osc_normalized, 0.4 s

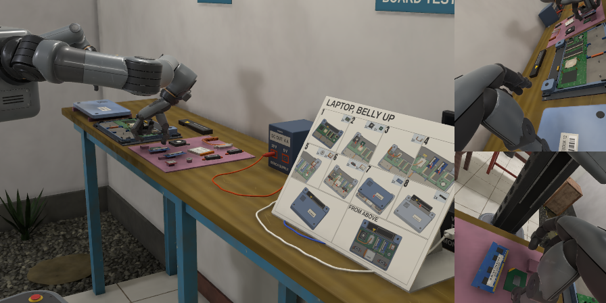R 437 -203 28, -5 1 -100, -89 45 5, 37, tips 17 5 122, 27 75 109, 6 44 75, -13 40 67. L 590 319 124, 11 -24 -97, -38 89 -26, 96, tips 17 13 122, 29 -106 123, 6 -107 125, -18 -107 121. Base. Camera -518 -1682 490, 63 73 -27, 76 -65 0

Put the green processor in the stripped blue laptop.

[0.130, -0.050, -0.015, -0.026, -0.049, -0.008, 0.52, 0.005, 0.051, -0.012, 0.003, -0.037, -0.012, 0.000, -0.002, -0.007, -0.001, 0.000, -0.007, 0.000, 0.000, 0.000, 0.000, 0.000, 0.000, -1.00, 0.000, 0.000, 0.000, 0.000, 0.000, 0.000, 0.000, 0.000, 0.000, 0.000, 0.000, 0.000, 0.000, 0.000, 0.000]
